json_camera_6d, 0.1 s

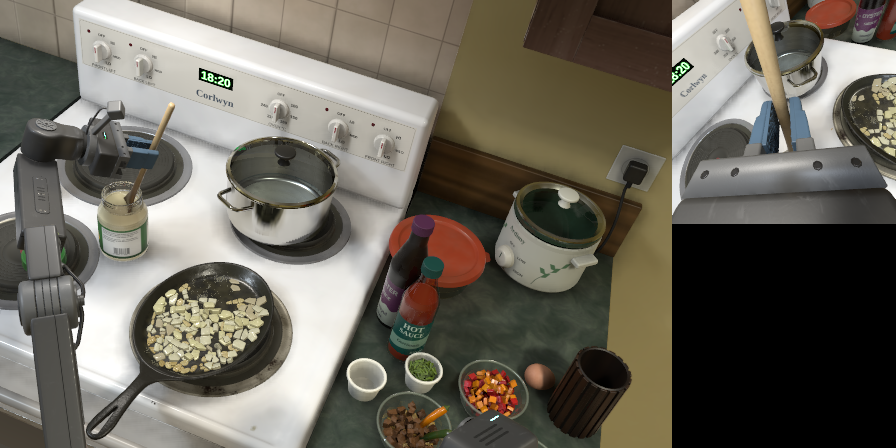R -340 -125 1311, 79 8 60, 37 72 -58, 16. Camera 1060, 16 -73 -66
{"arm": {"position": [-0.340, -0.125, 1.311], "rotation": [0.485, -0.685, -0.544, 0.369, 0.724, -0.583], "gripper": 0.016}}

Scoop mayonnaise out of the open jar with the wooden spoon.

{"arm": {"position": [-0.320, -0.126, 1.313], "rotation": [0.615, -0.628, -0.477, 0.350, 0.759, -0.549], "gripper": 0.000}}
